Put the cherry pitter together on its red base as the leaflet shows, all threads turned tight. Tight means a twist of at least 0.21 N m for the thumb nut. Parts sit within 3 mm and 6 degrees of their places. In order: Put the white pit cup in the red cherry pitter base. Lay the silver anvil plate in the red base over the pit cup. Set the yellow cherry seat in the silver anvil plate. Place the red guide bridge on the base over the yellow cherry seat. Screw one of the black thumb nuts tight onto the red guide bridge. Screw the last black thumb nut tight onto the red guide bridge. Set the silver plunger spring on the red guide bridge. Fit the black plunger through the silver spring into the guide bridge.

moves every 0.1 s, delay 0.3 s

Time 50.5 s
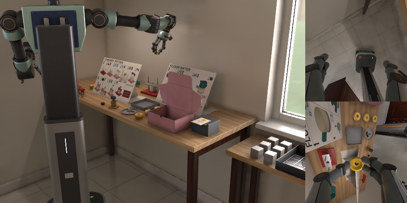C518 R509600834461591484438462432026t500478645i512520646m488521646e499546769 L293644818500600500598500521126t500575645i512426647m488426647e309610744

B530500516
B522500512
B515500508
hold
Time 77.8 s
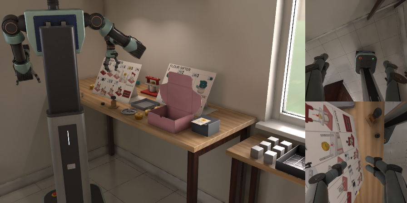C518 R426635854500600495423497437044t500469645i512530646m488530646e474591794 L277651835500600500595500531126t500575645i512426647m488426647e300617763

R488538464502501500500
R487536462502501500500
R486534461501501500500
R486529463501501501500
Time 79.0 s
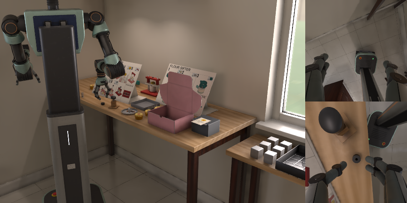C518 R412676817501600500420501440044t500469645i512530646m488530646e444610745 L277651835500600500595500531126t500575645i512426647m488426647e300617764

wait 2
R500500500
hold
R500500500
hold
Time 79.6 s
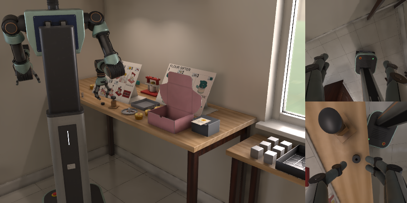C518 R412676817500600500420501440044t500469645i512530646m488530646e444610744 L277651835500600500595500531126t500575645i512426647m488426647e300617763

hold
R500503500
R499507501
R499512502500500501500
R499515503
R500517502
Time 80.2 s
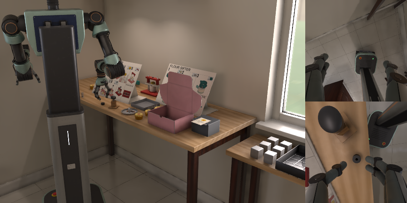C518 R412676817500600500420501440044t500469645i512530646m488530646e444610745 L277651835500600500595500531126t500575645i512426647m488426647e300617763

R500516500
R500513499
R500508499
R500504499
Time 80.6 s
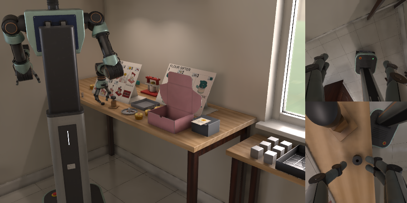C518 R411683818500600500420500440044t500469645i512530646m488530646e442611746 L277651835500600500595500531126t500575645i512426647m488426647e300617763

hold
hold
Rt500504500i500497500m500497500
Rt500512500i500489500m500489500
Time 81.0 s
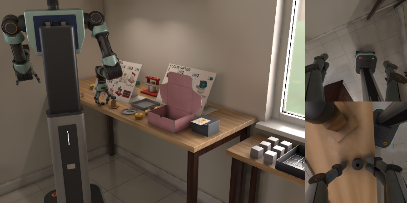C518 R411687818500600500420500440044t500469645i512530646m488530646e441612746 L277651835500600500595500531126t500575645i512426647m488426647e300617763

Ri500489500
Rt500507500i500489500m500489500
Rt500506498i500495499m500496499
Rt500515494i500489496m500489496
R500498499t500524489i500484493m500484493
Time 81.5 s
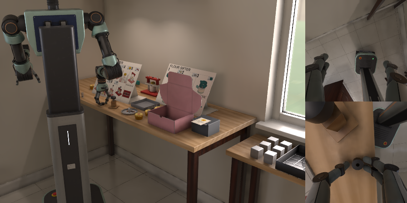C518 R411687818500600500420500440027t500478645i512522646m488522646e440612746 L277651835500600500595500531126t500575645i512426647m488426647e300617763

R500493499t500521491m500485495
R500487499t500515494i500487496m500490497
R503480503t500512495i500488496m500491497
R506472508499500500500m500492497
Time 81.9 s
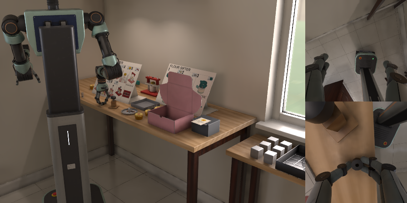C518 R411687818500600500420500440018t500483644i512519646m488517645e440612746 L277651835500600500595500531126t500575645i512426647m488426647e300617763

R511465516499499499500t500512496i500489496
R514461524498498498500
R516459529498498498500t500513495i500487496m500490497
R515458531498498499500t500515493i500486495
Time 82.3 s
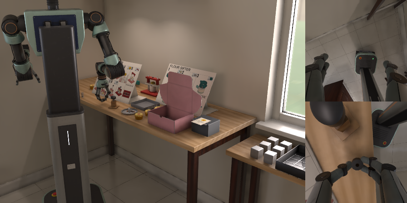C518 R412679820500600500420500440018t500483644i512519646m488517645e445611748 L276651835500600500595500531126t500575645i512426647m488426647e300617763

R514456533498497499500t500513495i500488496m500492497
R513457534498497499500t500511496i500490497m500493498
R511457535499498499500t500510496
R511458534499498499500m500494498
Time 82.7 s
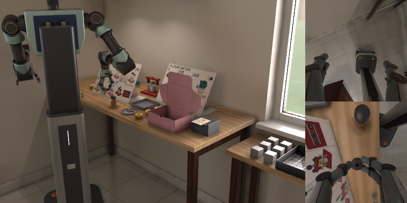C518 R418665830502600498422500438018t500483645i512519646m488517645e461606766 L277651835500600500595500531126t500575645i512426647m488426647e300617764

R512457535499498500500i500490497
R513458534500498500500
R516459533500498500500
R519460532500498500500t500509497
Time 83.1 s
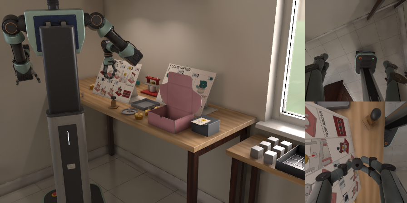C518 R424645846503600496424500435018t500483645i512519646m488517646e471597787 L277651835500600500595500531126t500575645i512426647m488426647e300617763

R523462531501498500500
R528464530501498500500i500491497
R534470529501498500500
R539476529502498500500
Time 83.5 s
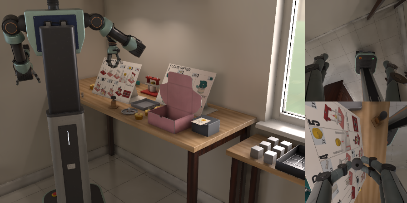C518 R431628861503600495426499433018t500483645i512519646m488517646e475586802 L277651835500600500595500531126t500575645i512426647m488426647e300617763

R544487527502497501500
R546498525502497501500
R547511521
R545520518502499500500t500512495i500489496m500493497
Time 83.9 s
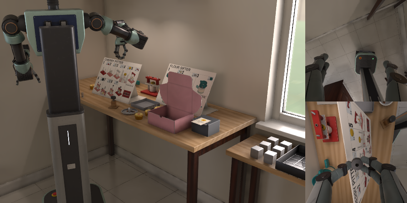C518 R445615875503600496428500430019t500482645i512519646m488517646e479574808 L277651835500600500595500531126t500575645i512426647m488426647e300617763

R542528515501498501500t500513495i500488496m500492497
R540533513501498501500t500514494m500491497
R537537511t500515494i500486495m500490497
R535539510501499500500
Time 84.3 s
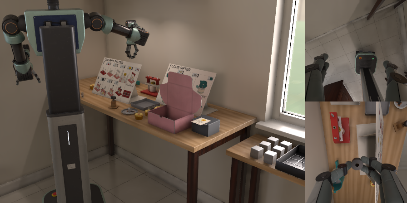C518 R465619885501600498430499428018t500482645i512519646m488517646e481570808 L277651835500600500595500531126t500575645i512426647m488426647e300617763

R529536508501498500500
R523530506
R517523504
R510515502
